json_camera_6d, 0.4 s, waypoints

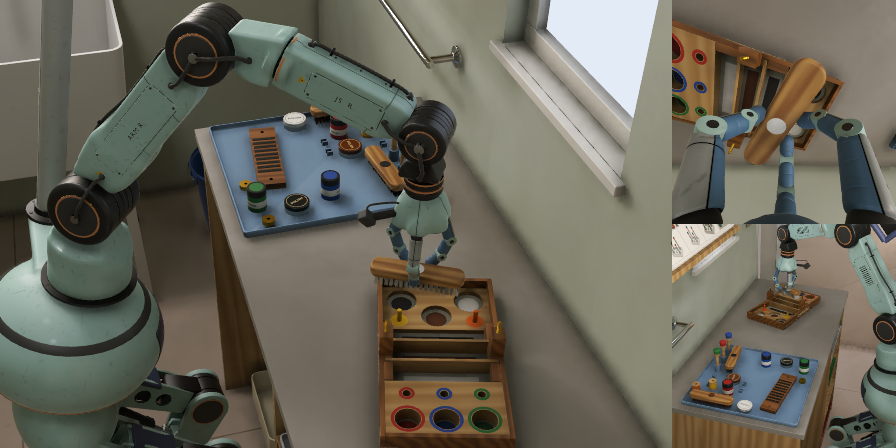R 131 66 1604, -1 79 62, 22 -60 77, 36, tips 0 -32 147, 18 14 144, -17 14 145. Base. Camera 1189, 0 -79 -61
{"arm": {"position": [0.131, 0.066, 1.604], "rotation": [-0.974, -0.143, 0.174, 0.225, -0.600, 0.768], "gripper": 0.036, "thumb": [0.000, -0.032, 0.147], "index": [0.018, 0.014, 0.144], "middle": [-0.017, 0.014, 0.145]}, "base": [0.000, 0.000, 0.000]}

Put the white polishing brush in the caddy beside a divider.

{"arm": {"position": [0.162, 0.130, 1.539], "rotation": [-0.999, -0.033, 0.041, 0.053, -0.612, 0.789], "gripper": 0.021, "thumb": [0.000, -0.020, 0.143], "index": [0.015, 0.008, 0.142], "middle": [-0.014, 0.007, 0.142]}, "base": [0.000, 0.000, 0.000]}
